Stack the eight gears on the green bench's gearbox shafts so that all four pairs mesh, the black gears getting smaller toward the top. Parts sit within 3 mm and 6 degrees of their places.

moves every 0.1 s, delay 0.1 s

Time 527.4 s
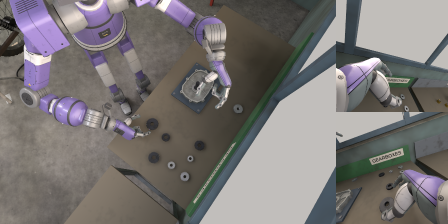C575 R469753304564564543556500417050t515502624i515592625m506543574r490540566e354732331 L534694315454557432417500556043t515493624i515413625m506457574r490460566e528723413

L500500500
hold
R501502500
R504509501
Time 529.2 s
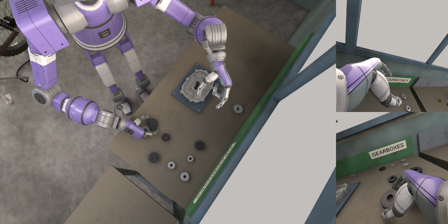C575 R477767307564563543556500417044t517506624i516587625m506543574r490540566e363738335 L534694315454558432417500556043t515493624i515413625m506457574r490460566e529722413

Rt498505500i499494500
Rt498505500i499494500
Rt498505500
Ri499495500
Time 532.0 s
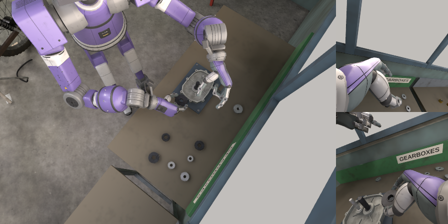C575 R515744333556564552568500427033t516513625i514577625m506545562r490543556e400739332 L534694315454558432417500556043t515493624i515413625m506457574r490460566e529722413

R534485522500496500500
R523490515500497500500
R514494509
R507496504
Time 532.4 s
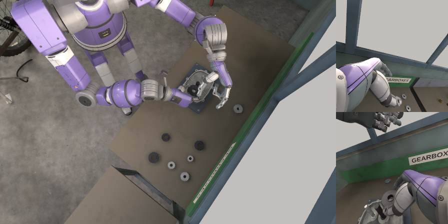C575 R526740341554564555571500430033t517513625i514577625m506545562r490543556e412736334 L534694315454558432417500556043t515493624i515413625m506457574r490460566e529722413

R503497502
hold
hold
R500500500t500518498
hold
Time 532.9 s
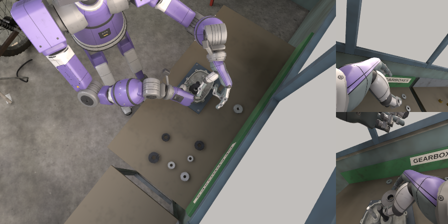C575 R527739341554564555571500430033t517513625i514577625m506545562r490543556e412736334 L534694315454558432417500556043t515493624i515413625m506457574r490460566e529722413

hold
hold
hold
R503501508
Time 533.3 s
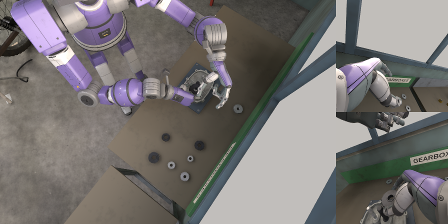C575 R527739341554564555571500430033t515513625i514577625m506545562r490543556e413736334 L534694315454558432417500556043t515493624i515413625m506457574r490460566e529722413

R506502516
R507503521
R507504522e506500506
R506505516e503498499
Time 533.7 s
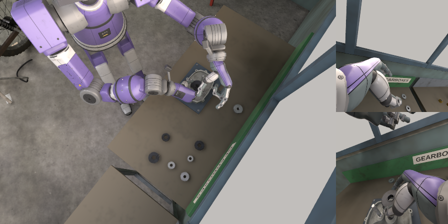C575 R529741348554564555571500430033t515513625i514577625m506545562r490543556e415737338 L534694315454558432417500556043t515493624i515413625m506457574r490460566e529722413

R503506508e501498497
R501507503
R500508501
R499514500
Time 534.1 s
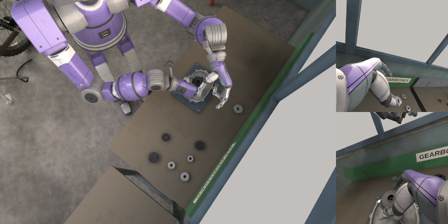C575 R531743352554564555571500430033t515513625i514577625m506545562r490543556e415737338 L534694315454558432417500556043t515493624i515413625m506457574r490460566e529722413

R500519499
R500521500
R500521500
R500520500
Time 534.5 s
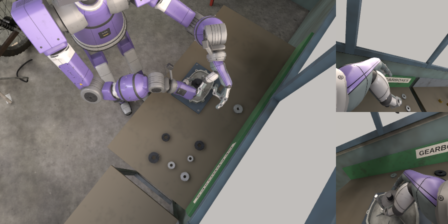C575 R530752352554564555571500430034t515512625i514577625m506545562r490543556e413739340 L534694315454558432417500556043t515493624i515413625m506457574r490460566e529722413

R500515500t502514498i502487498
R500510500t501505500i501496500
Rt500499500i500501500
R500500500t500499500
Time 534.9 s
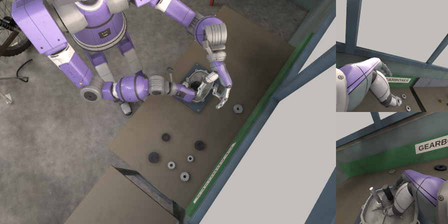C575 R530757352554564555571500430034t516512625i515577626m506545562r490543556e412740341 L534694315454558432417500556043t515493624i515413625m506457574r490460566e529722413

Rt500499500i500502500
Rt500498500i500502500
Rt500495500i500507500m500499502r500499502
Rt500495500i500508500m500499506r500499505
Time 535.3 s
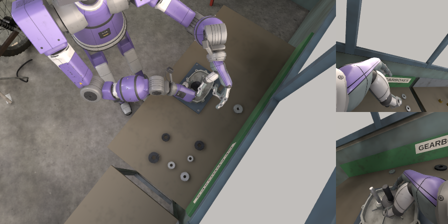C575 R530757352554564555571500430038t515509625i515580626m506545562r490543556e412740341 L534694315454558432417500556043t515493624i515413625m506457574r490460566e529722413

Rt500498500i500505500r500499505
Rm500500506r500499505
R498493498t500501500m500500506r500499505
R495484495m500500505r500499504
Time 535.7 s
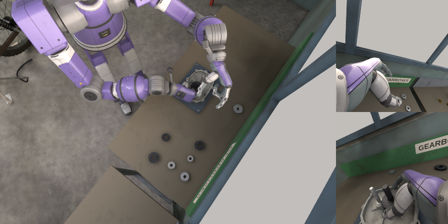C575 R530757352554564555571500430044t515506625i514586626m506544570r490542562e412739341 L534694315454558432417500556043t515493624i515413625m506457574r490460566e529722413

R492474492m500500503r500499503e496494485
R489467489t500499500i501502500e495492482
R481467480500501500500
R474474472500504500500
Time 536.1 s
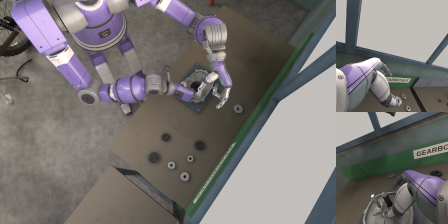C575 R527747348554564555571500430044t515506625i515587626m506544574r490540566e411738336 L534694315454557432417500556043t515493624i515413625m506457574r490460566e529722413

R469487466500508500500
R467500463501511500500
R467507462501511499500
R466509462500511499500e465503497
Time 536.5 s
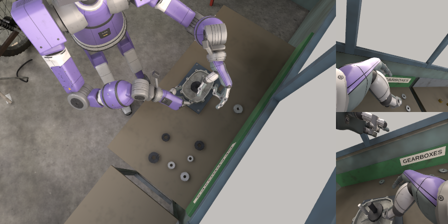C575 R513741332561563548561500421045t515506625i515588626m506544574r490540566e396739331 L534694315454557432417500556043t515493624i515413625m506457574r490460566e528722413

R465509461500512500500e465502498
R466509462500512500500e468501500
R467509462500512500500
R466509461500512500500
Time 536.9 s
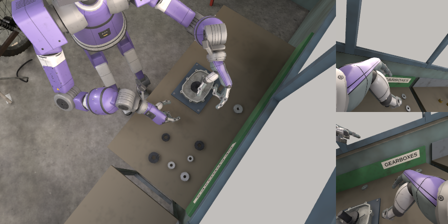C575 R498745314569563536546500411045t515506625i515588626m506544574r490540566e381739330 L534694315454557432417500556043t515493624i515413625m506457574r490460566e529722413

R466509462500512500500
R466508462500512500500
R466508461500512500500
R467509461500512499500e478495501
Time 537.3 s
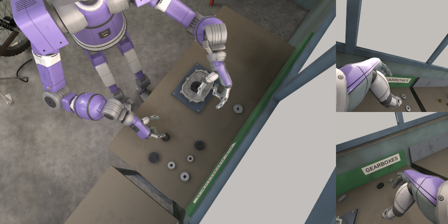C575 R486748299574563525532500405045t515506625i515588626m506544574r490540566e373739331 L534694315454557432417500556043t515493624i515413625m506457574r490460566e529722413

R466509461500512499500
R467509461500512500500
R477515464500510500500
R488521467500508500500
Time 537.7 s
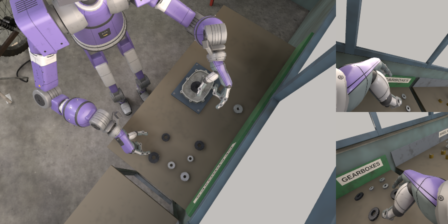C575 R472752280577562511514500401045t515506625i515588626m506544574r490540566e364737332 L534694315454557432417500556043t515493624i515413625m506457574r490460566e529722413

R498521476
R505516487500502500500
R506510495
R503504499
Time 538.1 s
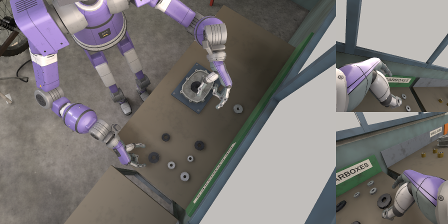C575 R470760269578562506507501400045t515506625i515588626m506544574r490540566e368738332 L534694315454558432417500556043t515493624i515413625m506457574r490460566e529722413

hold
hold
R507505499
R515510497t500501500i500498500
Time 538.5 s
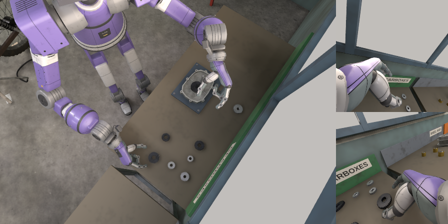C575 R471762269578562505507500400045t515506625i515588626m506544574r490540566e369738332 L534694315454558432417500556043t515493624i515413625m506457574r490460566e529722413

R517511497
R514509498t500506500i500493500m500500499r500500499
R511507500t500502500i500498500m500500501r500500501
R509505501t500504500i500496500m501500500r500500499
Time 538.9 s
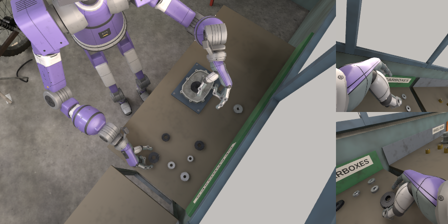C575 R477765268578562505507501400040t515509625i515584626m506544573r490540566e375739332 L534694315454558432417500556043t515493624i515413625m506457574r490460566e529722413

R506505500t500499500m500500501r500500501
R502504500t500502500i500496500
R500502500t500503500i500496500
R500502500i499495500
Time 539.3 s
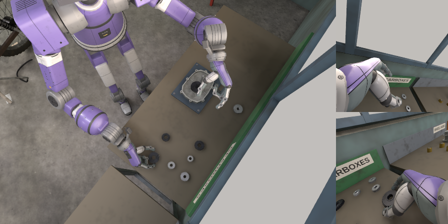C575 R479767268578562505507500400036t516511625i516580626m506544574r490540567e377740332 L534694315454558432417500556043t515493624i515413625m506457574r490460566e529722413

Rt499503500i499495500
Rt499504500i500495500
Ri500494500
Rt499504500i500494500
Rt499504500i499500500
Rt499504499i500495499r500500499
Rt500510498i501488497m500500497r500500497
R500501500t500515497i501482496
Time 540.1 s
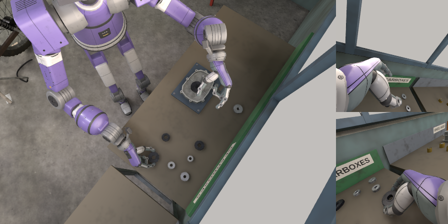C575 R479767268578562505507500400030t516514624i516575625m506544574r490540565e378740332 L534694315454558432417500556043t515493624i515413625m506457574r490460566e529722413

R500498501t500516498m500500497r500500497
R500491501t500517498i501484497m500500497r500500497
R502482503500499500500m500500497r500500497
R507474510500497500500m500500497r500500497e497494492
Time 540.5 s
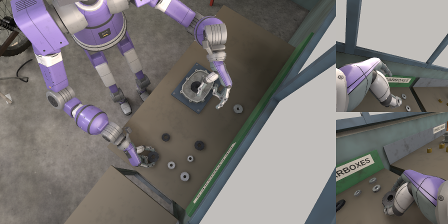C575 R480765269578562506507500400029t515515624i515574625m506544570r490540562e377740332 L534694315454558432417500556043t515493624i515413625m506457574r490460566e529722413

R512471519500494500500
R518470527500491500500m500500497r500501497
R522470533500489500500
R524471537500488500500m500500497r500501498
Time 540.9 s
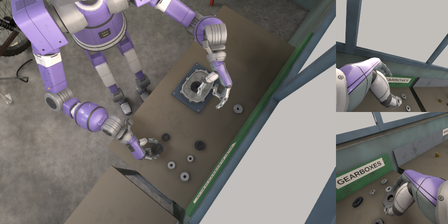C575 R486752279577562513517500401029t515515624i515574625m506544566r490541558e377738329 L534694315454558432417500556043t515493624i515413625m506457574r490460566e529722413

R524473537500488500500
R525476538501488500500m500501498r500501498
R527478540500487499500e517495492
R528485541500488500500e518497495
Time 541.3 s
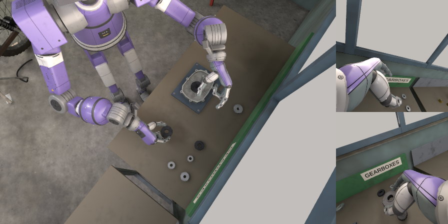C575 R498740298573562529537500407029t515515624i515574625m506545564r490542556e384736326 L534694315454558432417500556043t515493624i515413625m506457574r490460566e528722413

R528490542500488500500
R528495542500488500500
R528499543500489500500
R529501544500489499500
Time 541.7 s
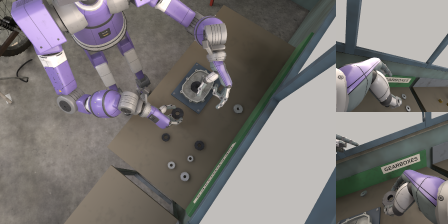C575 R509737318567562541552500415029t515515624i515574625m506545563r490542556e395736327 L534694315454558432417500556043t515493624i515413625m506457574r490460566e529722413

R530503544500488499500
R529504542501488500500e525498505
R529503543500488500500e526496505
R526503540500490500500e525497507
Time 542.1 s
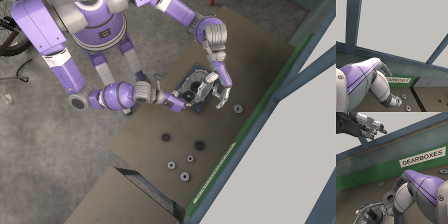C575 R520739335560562551565500424029t515515624i515574625m506545563r490542556e403736330 L534694315454558432417500556043t515493624i515413625m506457574r490460566e529722413

R525503539500490500500
R519503529500492500500
R512501519500495500500
R505500508
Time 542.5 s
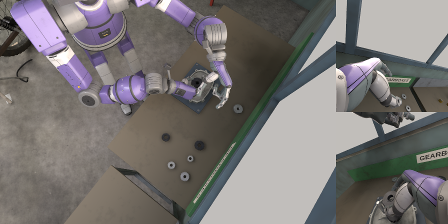C575 R529740350552562558575500433029t515515624i515574625m506545563r490542556e414735333 L534694315454558432417500556043t515493624i515413625m506457574r490460566e529722413

hold
R500500500
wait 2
R501504500
R501508500
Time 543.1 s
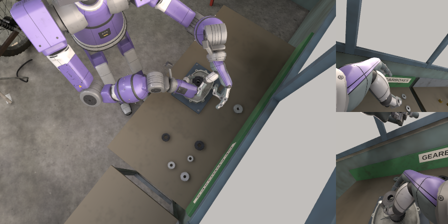C575 R530740352552562559575500434029t515515624i515574625m506545563r490542556e415735334 L534694315454558432417500556043t515493624i515413625m506457574r490460566e529722413

R501511500
R500512500
R500516500
R500521500
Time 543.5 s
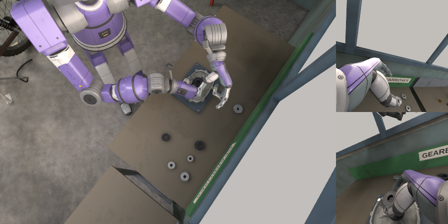C575 R530745352552562559575500434029t515515624i515574625m506545563r490542556e414736335 L534694315454558432417500556043t515493624i515413625m506457574r490460566e529722413

R500521500
R500518500t502513499i502488498r500501500
R500510500t501504500i501496500r500501500
R500504500t500499500i500501500r500499500
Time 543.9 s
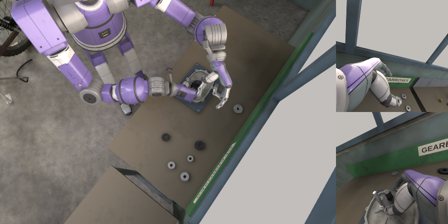C575 R530754352552562559575500434030t515514625i515574625m506545563r490543555e413738338 L534694315454558432417500556043t515493624i515413625m506457574r490460566e529722413

Rt500499500i500501500r500499500
R500500500t500498500i500502500
Rt500498500i500502500
Rt500495500i500507500m500500502r500500502
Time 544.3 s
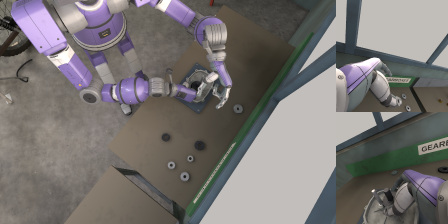C575 R531754352552562559575500434033t515512625i515576626m506545563r490542556e413738338 L534694315454558432417500556043t515493624i515413625m506457574r490460566e529722413

Ri500508500m500499505r500499505
Rt500499500m500498507r500498507
R500499500i500502500m500499507r500498506
R498492498m500500505r500499505
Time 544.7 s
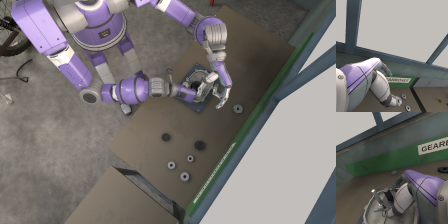C575 R530754352552562559575500434040t515508625i515584626m506543569r490540562e413738338 L534694315454558432417500556043t515493624i515413625m506457574r490460566e529722413

R496483495m500501503r500500503
R492476490e495493485
R488470485t500499500i500502500m500500501r500500501
R487474477500503500500
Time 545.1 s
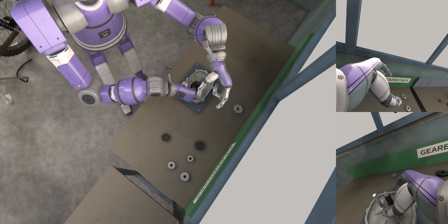C575 R529748349552562559575500434039t515509625i515584626m506544573r490540565e412736334 L534694315454557432417500556043t515493624i515413625m506457574r490460566e529722413

R487484469500508500500
R490496464501512499500
R492505460501516499500
R493511459500517500500
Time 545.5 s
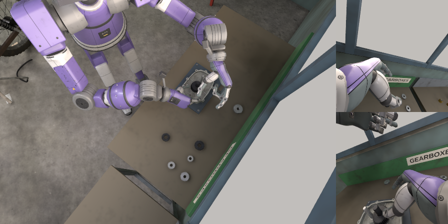C575 R524740336558562553567500426041t515509625i515585626m506544574r490540566e407735330 L534694315454557432417500556043t515493624i515413625m506457574r490460566e529722413

R493512459500517500500
R494512458500518500500
R494511459500518499500e500504507
R494511460500517499500
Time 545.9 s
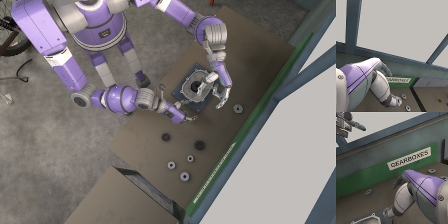C575 R521746315571561534543500410041t515509625i515585626m506544574r490540566e405739334 L534694315454558432417500556043t515493624i515413625m506457574r490460566e529722413

R494512459500517500500
R495512460500517500500
R496513460500518500500
R501517465500514500500
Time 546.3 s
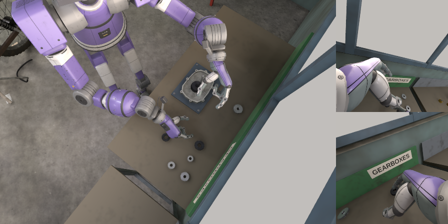C575 R519751296578561515519501402041t515509625i515585626m506544574r490540566e408739338 L534694315454558432417500556043t515493624i515413625m506457574r490460566e529722413

R507522470500509500500
R510519480e514493497
R509515489500502500500e509493493
R505508495e504495495
